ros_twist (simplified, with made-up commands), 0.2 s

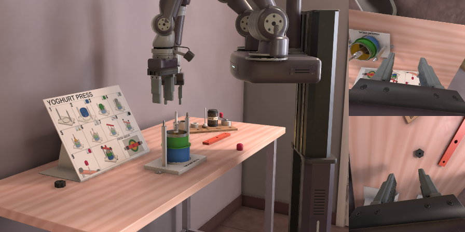R 371 -306 175, 0 0 -100, -100 5 0, 51. L 385 241 278, 0 1 -100, 54 84 1, 54. Base. Camera 312 1654 506, 3 -98 -20, -100 -3 0

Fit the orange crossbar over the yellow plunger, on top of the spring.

right_twist: {linear: {x: 0.000, y: 0.004, z: -0.002}, angular: {x: 0.00, y: 0.00, z: 0.00}}
right_gripper: {position: 0.051}
left_twist: {linear: {x: 0.000, y: 0.000, z: 0.000}, angular: {x: 0.00, y: 0.00, z: 0.00}}
left_gripper: {position: 0.054}
cmd_vel: {linear: {x: 0.000, y: 0.137}, angular: {z: -0.22}}
